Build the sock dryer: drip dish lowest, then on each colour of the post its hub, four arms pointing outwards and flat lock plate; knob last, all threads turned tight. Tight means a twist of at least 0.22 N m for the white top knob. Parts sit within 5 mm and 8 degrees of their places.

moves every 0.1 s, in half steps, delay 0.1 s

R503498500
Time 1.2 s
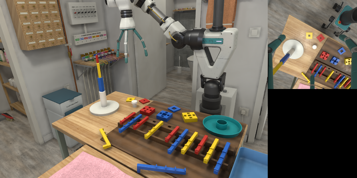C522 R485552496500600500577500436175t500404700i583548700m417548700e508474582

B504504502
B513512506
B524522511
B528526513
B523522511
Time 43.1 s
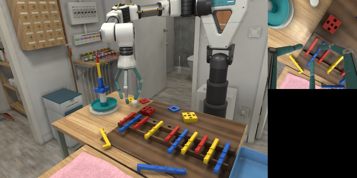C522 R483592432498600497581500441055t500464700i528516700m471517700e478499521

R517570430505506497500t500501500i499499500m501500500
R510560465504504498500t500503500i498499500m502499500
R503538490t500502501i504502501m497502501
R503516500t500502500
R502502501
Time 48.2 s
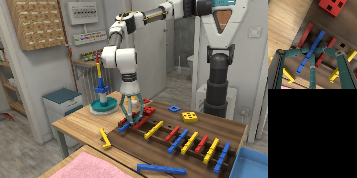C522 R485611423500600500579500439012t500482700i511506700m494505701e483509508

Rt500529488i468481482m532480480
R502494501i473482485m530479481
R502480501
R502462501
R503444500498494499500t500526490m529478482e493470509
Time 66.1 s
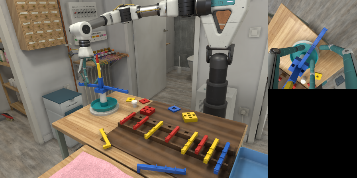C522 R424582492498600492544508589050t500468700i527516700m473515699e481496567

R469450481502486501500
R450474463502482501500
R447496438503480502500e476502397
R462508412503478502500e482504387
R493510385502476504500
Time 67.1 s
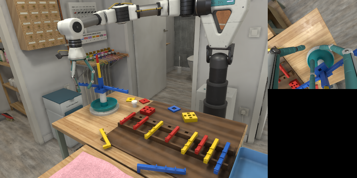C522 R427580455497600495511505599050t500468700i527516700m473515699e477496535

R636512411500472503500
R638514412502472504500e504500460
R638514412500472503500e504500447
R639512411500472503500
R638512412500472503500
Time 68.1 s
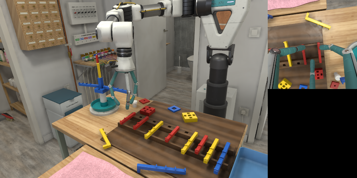C522 R482587419493600495472503596050t500468700i527516700m473515699e480497512

R638512412499472504500
R636512411499472504500
R636512411499472504500
R636514414499472504500
R636514414499472504500
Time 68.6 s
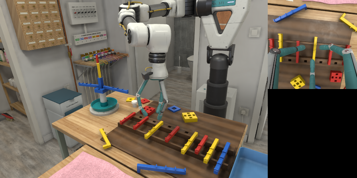C522 R510590400492599493452502588050t500468700i527516700m473515699e490498490

R636512414498472503500
R638512412498472503500
R636514414498472503500
R636514414498472503500
R630516416496472505500
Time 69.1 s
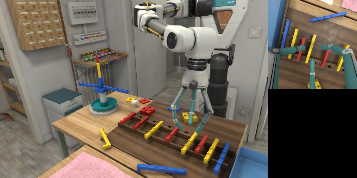C522 R539593381491599491435501576050t500468700i527516700m473515699e508501469

R614522427496474505500
R591534442498476503500
R558542464498480503500
R531544483499486502500
R511530496
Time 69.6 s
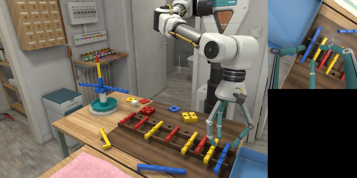C522 R560600367490599488422500563050t500468700i527516700m473515699e528506455

hold
R503502500497498500500
hold
hold
R501514498t500504500i497498500m502499500
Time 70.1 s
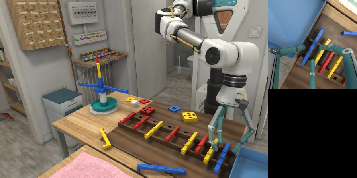C522 R560603367490599487421500561050t500468700i527516700m473515699e529509454

R498530496t500506500i495497500m504498500
R497542495t500506500
R497542495t500506500i495497500m504498500
R498528496t500506500i495497500m504498500
Rt500506500i495497500m504498500
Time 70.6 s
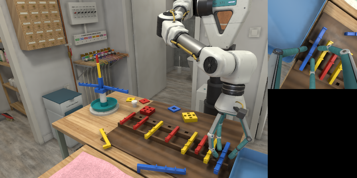C522 R559611366490599487421500561034t500478700i520512700m479513699e532513454

Rt500506500i495497500m504498500
Rt500506500i495497500m503498501
Rt500506500i495497500m503498501
Rt500506500i495497500m504497500
Rt500501500i499500500m505497500
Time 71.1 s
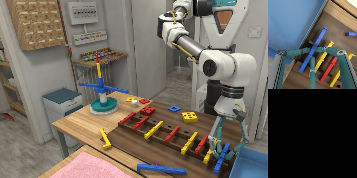C522 R559611366490599487421500561021t500486700i514508700m483510700e532514454

Rm505497499
Rt500503499i498498499m501499499
Rt500514495i485490494m511493495
Rt500524490i473484487m523486489
Rt500530487i467479483m531480484
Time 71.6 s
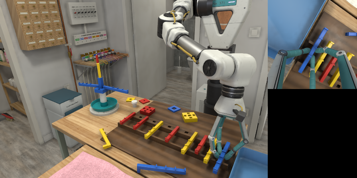C522 R559611366490599487421500561009t500488699i505508697m493508697e532514454

Rt500530487i477479486m524480487
Ri481478488m522479487
Rt500527488i482477488
Rm521478487
Ri483476488m520478488
hold
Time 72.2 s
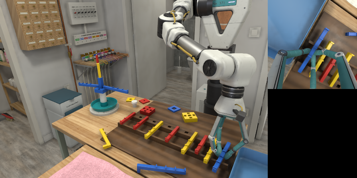C522 R559611366490599487421500561006t500488699i503507697m494507697e532514454

hold
R503480500t500529488i484476489m518479489
R503462500
R503434500i485476489m517478489
R500420503500498500500
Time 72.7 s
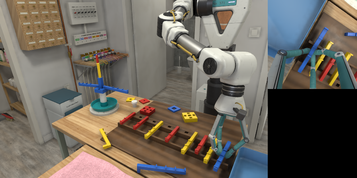C522 R559609366490599487421500561006t500487699i503506697m494506697e531512454

R487422513
R470436525500496500500t500530487i487475489m516478489
R439458546
R411470565498496499500
R389478580498496499500i488475490m514478490
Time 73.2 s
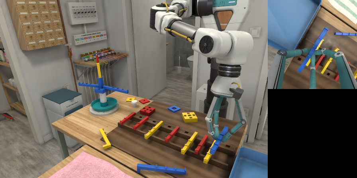C522 R552594370490599486420500559006t500487699i503505697m494505697e518503460

R378480590498496499500
R374478592500496500500i489475490m513478490
R374480592501496498500
R376480590501494498500i491474491e416482607
R376480590
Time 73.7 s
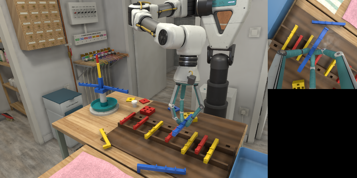C522 R528591387491598484418502557006t500486699i503505697m494505697e499500478

R376478590500496500500i491475491m512477491
R376478590498496499500
R376478590498494499500
R376478590
R374480592501496498500
